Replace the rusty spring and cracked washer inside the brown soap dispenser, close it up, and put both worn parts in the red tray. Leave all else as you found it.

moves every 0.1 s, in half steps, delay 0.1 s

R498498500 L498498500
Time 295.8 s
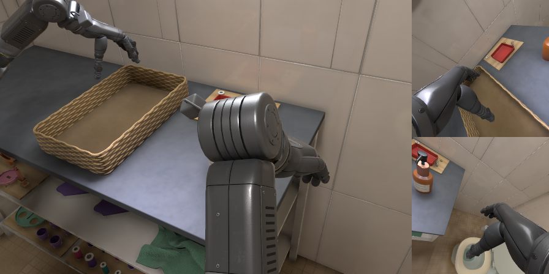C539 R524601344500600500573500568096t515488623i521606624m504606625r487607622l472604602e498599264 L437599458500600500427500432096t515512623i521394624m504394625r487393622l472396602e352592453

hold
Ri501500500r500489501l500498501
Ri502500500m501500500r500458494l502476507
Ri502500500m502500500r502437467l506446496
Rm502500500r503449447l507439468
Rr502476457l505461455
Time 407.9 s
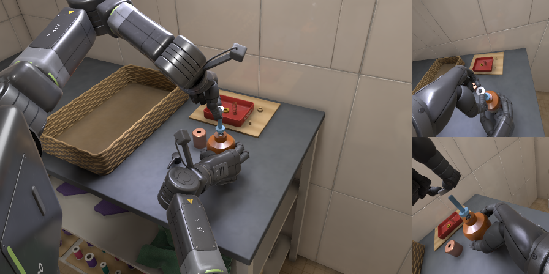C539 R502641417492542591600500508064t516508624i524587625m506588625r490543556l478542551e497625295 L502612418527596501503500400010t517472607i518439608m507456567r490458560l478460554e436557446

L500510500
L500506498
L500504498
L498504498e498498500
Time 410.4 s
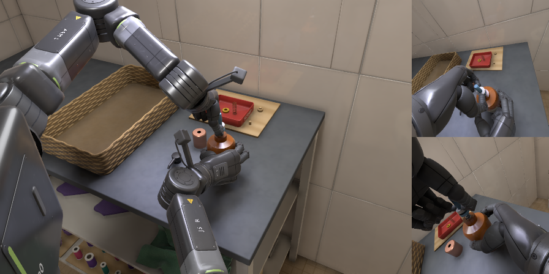C539 R502641417492542591600500508064t516508624i524587625m506588625r490543556l478542551e497625295 L502624418526596501503500400010t517472607i518439608m507456567r490458560l478460554e437561447

hold
L498498496502504500500i500502499
L498498496502508500500t501500500i500501500
L500498498502508500500t500501500i500499500
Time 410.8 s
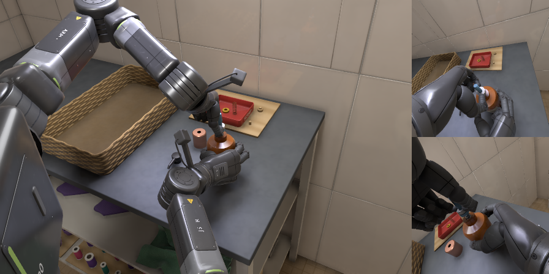C539 R502641417492542591600500508064t516508624i524587625m506588625r490543556l478542551e497625295 L502625418526596501501501400010t517472607i518438608m507456567r490458560l478460554e438561447

Lt500502500i500498500
Lt499503500i500497500
L498494498t499503500i500497500
L498480498t499508501i499490500m500500503r500500502l500500502
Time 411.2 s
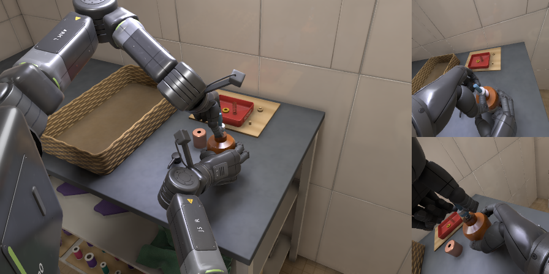C539 R502641417492542591600500508064t516508624i524587625m506588625r490543556l478542551e497625295 L502625418526596501498501400014t517475607i518436608m507456567r490458560l478460554e437562447

L498462498t499507500i498490499m500501505r500502503l500500503
L500442498t500504499m500501505r500502503e488474497
L500432498m500500504r500501503
L500430498l500500502
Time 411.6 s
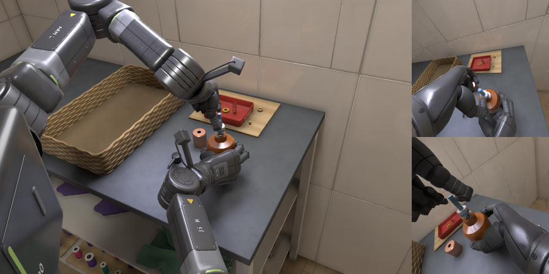C539 R502641417492542591600500508064t516508624i524587625m506588625r490543556l478542551e497625295 L502616418527596501498501400025t517481606i516426608m507457572r490460563l478460557e435559447

L498440498r500500502
L500456498r500500502
L500472498l501501502
L500484498l501501501
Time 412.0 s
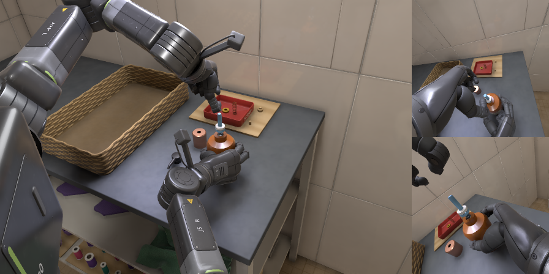C539 R502641417492542591600500508064t516508624i524587625m506588625r490543556l478542551e497625295 L502605418526596501498501400025t517481606i516425607m507456574r490460566l478460558e433555446

hold
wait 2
Lt500500501i500499502m500500501
Lt500504509i500493511m499499512r500501505l500501501
Lt502514516i501481517m498491532r499499524l501503513
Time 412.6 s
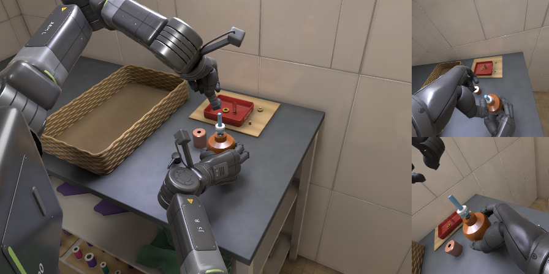C539 R502641417492542591600500508064t516508624i524587625m506588625r490543556l478542551e497625295 L502604418526596501498501400027t517482609i516423612m506457577r490461567l479461560e433554446

Lt501524516i503476514m498463547r496474550l499491538
Lt498526508i504482506m498441537r496443549l495458547
Li504492500m499448517r498441529l491439530
Li503495499m500474502r500457505l494448506
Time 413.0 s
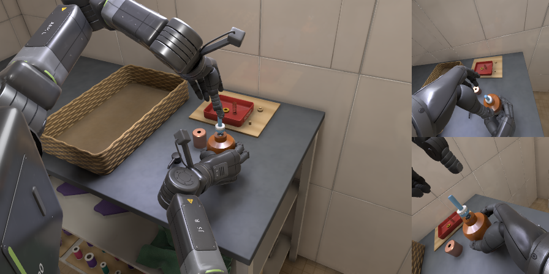C539 R502641417492542591600500508064t516508624i524587625m506588625r490543556l478542551e497625295 L502604418526596501498501400088t517508624i519398625m504412626r486423622l476439607e433554446

Li501496499m500490499r501481498l499475494
Ll500489495
Ll500494497
Lr500499500
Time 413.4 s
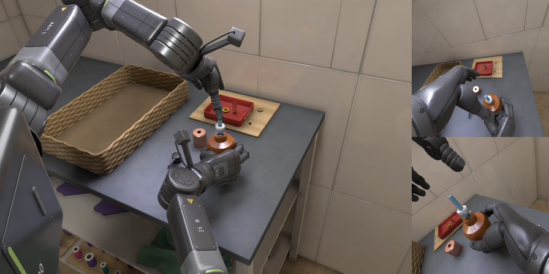C539 R502641417492542591600500508064t516508624i524587625m506588625r490543556l478542551e497625295 L502604418526596501498501400096t515512623i521394624m504394625r487394622l472398604e433554446

hold
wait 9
L495498506502510502500t499491501i500508501m500506500r500505500l500503502
L490500517501520506500t499485501i500514501m500511500r500511500l500508504
L483502531503532508500t500485501i500514501m500513501r500512500l500509504
